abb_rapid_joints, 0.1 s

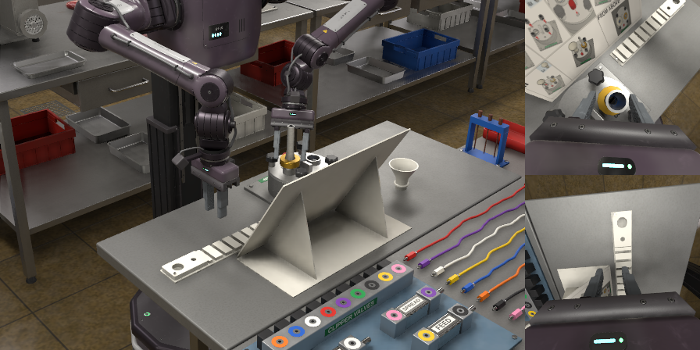R joints 111 54 -128 95 -67 10 38, 495 -333 154, 1 0 -100, -100 -1 -1, 34. L joints 93 34 -119 127 -39 -31 -62, 381 5 127, 32 -38 -87, -77 -64 0, 60. Torso joints 834. Base. Camera 1596 -1192 1013, -65 59 -49, 67 75 1
T_ROB_R: MoveAbsJ [110.8,54.1,-128.2,95.3,-67.5,9.6,38.5], vmax, fine, tool0;
T_ROB_R: g_MoveTo 33.6;
T_ROB_L: MoveAbsJ [93.4,34.4,-119.1,126.9,-39.1,-30.7,-61.7], vmax, fine, tool0;
T_ROB_L: g_MoveTo 60.0;
Set_torso [834.5];
Set_base [0.0,0.0,0.0];

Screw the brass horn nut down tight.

T_ROB_R: MoveAbsJ [110.7,54.1,-128.2,95.2,-67.4,9.6,38.4], vmax, fine, tool0;
T_ROB_L: MoveAbsJ [90.0,26.4,-114.1,126.2,-54.8,-41.0,-31.0], vmax, fine, tool0;
